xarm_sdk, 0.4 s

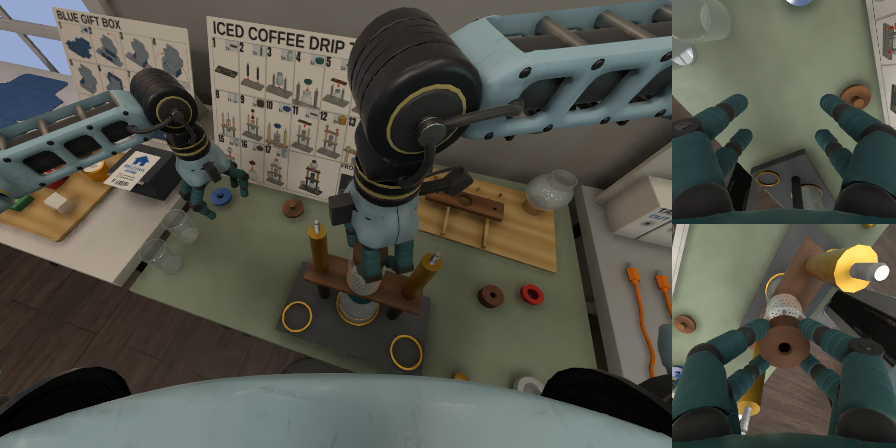R 279 -46 1019, -1 -1 -100, -97 -26 1, 23, tips 19 -19 130, 19 20 130, -19 21 130, -19 -20 131. L 463 240 892, 0 0 -100, 71 -71 0, 62, tips 19 39 131, 19 -39 131, -19 -39 131, -19 39 131. Base. Head 0 58. Camera 122 1 1335, 53 0 -85, 0 -100 0
right.set_servo_cartesian([278.6, -45.7, 1019.4, 179.3, -0.4, -75.0])
right.set_gripper_position(175)
right.move_thumb(19.1, -19.2, 130.0)
right.move_index(18.6, 20.0, 130.5)
right.move_middle(-18.6, 21.3, 130.5)
right.move_ring(-18.6, -20.3, 130.6)
left.set_servo_cartesian([463.5, 240.2, 891.5, 179.8, 0.1, 45.1])
left.set_gripper_position(473)
left.move_thumb(19.1, 39.0, 131.4)
left.move_index(18.6, -39.3, 130.8)
left.move_middle(-18.6, -39.1, 130.9)
left.move_ring(-18.6, 39.3, 130.9)
base.move(0.0, 0.0, 0.0)
head.move(0.1, 58.0)

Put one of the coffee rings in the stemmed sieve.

right.set_servo_cartesian([278.0, -45.3, 1006.7, 179.3, -0.5, -75.0])
right.set_gripper_position(64)
right.move_thumb(18.1, -12.0, 127.8)
right.move_index(19.6, 11.4, 127.9)
right.move_middle(-17.6, 7.8, 126.5)
right.move_ring(-17.6, -10.9, 127.5)
left.set_servo_cartesian([463.5, 240.2, 891.5, 179.8, 0.0, 45.1])
left.set_gripper_position(474)
left.move_index(18.6, -39.5, 130.8)
left.move_middle(-18.6, -38.8, 130.9)
left.move_ring(-18.6, 39.5, 130.9)
base.move(0.1, 0.0, 0.0)
head.move(-0.1, 57.9)
